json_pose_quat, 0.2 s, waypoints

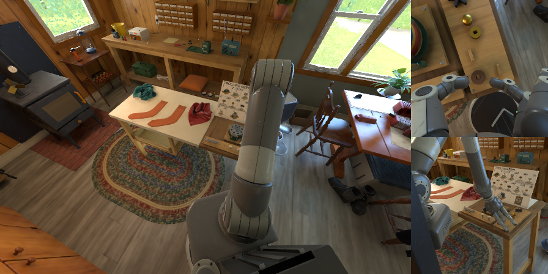R 440 -310 42, 20 -33 -92, -85 -52 0, 40, tips 0 -32 158, 30 125 157, 0 31 160, -30 124 157. Base. Camera 12 137 895, 59 -16 -79, -26 -97 0
{"arm": {"position": [0.440, -0.310, 0.042], "rotation": [0.099, 0.855, -0.479, 0.172], "gripper": 0.040, "thumb": [0.000, -0.032, 0.158], "index": [0.030, 0.125, 0.157], "middle": [0.000, 0.031, 0.160], "ring": [-0.030, 0.124, 0.157]}, "base": [0.000, 0.000, 0.000]}

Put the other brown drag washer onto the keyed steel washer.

{"arm": {"position": [0.441, -0.310, 0.015], "thumb": [0.000, -0.033, 0.158], "index": [0.030, 0.124, 0.157]}, "base": [0.000, 0.000, 0.001]}
